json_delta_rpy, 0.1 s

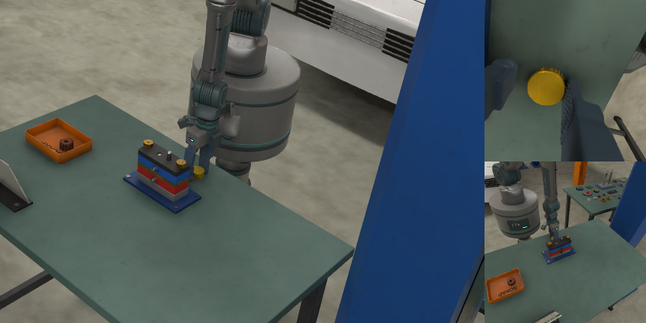R 315 215 13, 0 0 -100, -98 -21 0, 54. Base. Camera 1369 1477 1170, -57 -60 -56, -77 62 12

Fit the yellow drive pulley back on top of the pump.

{"arm": {"position": {"x": 0.1, "y": 0.4, "z": -0.3}, "rotation": {"roll": 0.1, "pitch": -0.2, "yaw": 0.0}, "grip": 0.16}}
